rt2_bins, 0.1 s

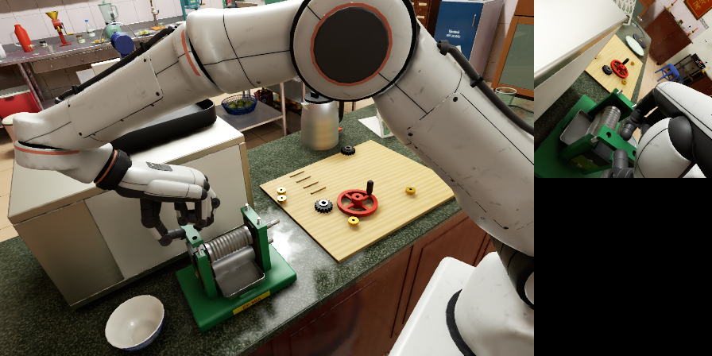R 567 188 192, -15 1 -99, -31 -95 4, 7, tips 24 45 155, 26 82 156, 9 63 90, -15 60 80, -31 59 72. Base. Camera 124 412 626, 58 -59 -56, -75 -66 -9

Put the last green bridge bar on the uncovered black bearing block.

0 129 127 126 128 127 124 255 128 128 128 128 128 128 128 128 128 128 128 128 128 128 128 128 128 128
